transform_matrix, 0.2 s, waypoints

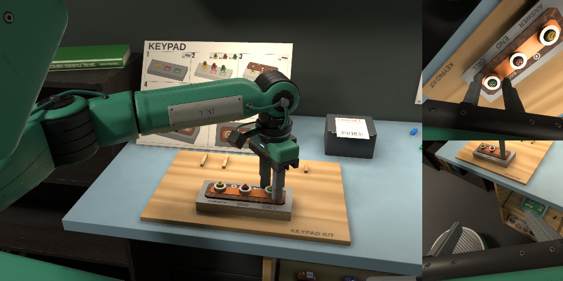R 374 -320 184, 49 54 -68, 72 -69 -4, 110. L 667 -110 60, 0 0 -100, 75 66 0, 35. Camera 0 -205 523, 84 28 -46, 30 -95 -3
right matrix: 0.491 0.721 0.489 0.374 0.474 -0.692 0.545 -0.320 0.731 -0.036 -0.681 0.184; gripper: 0.110
left matrix: -0.662 0.749 0.002 0.667 0.749 0.662 -0.001 -0.110 -0.003 0.001 -1.000 0.060; gripper: 0.035

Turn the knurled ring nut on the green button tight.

right matrix: 0.491 0.721 0.489 0.374 0.474 -0.692 0.544 -0.320 0.731 -0.035 -0.681 0.184
left matrix: -0.852 0.523 0.001 0.667 0.523 0.852 0.001 -0.110 -0.001 0.001 -1.000 0.060
